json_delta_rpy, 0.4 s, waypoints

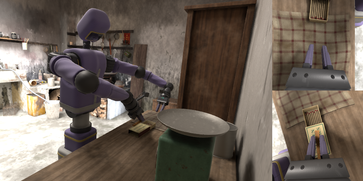R 343 101 82, 15 65 -74, 97 -25 -2, 10. L 358 320 73, -7 -61 -79, -99 11 0, 20. Camera 711 -637 396, -48 86 -20, 87 49 6

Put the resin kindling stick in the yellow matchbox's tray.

{"right": {"position": {"x": 0.1, "y": 80.6, "z": 0.0}, "rotation": {"roll": 2.5, "pitch": -1.1, "yaw": 5.3}, "grip": 0.12}, "left": {"position": {"x": -0.7, "y": -1.0, "z": -0.1}, "rotation": {"roll": 0.1, "pitch": -0.1, "yaw": -0.3}}}
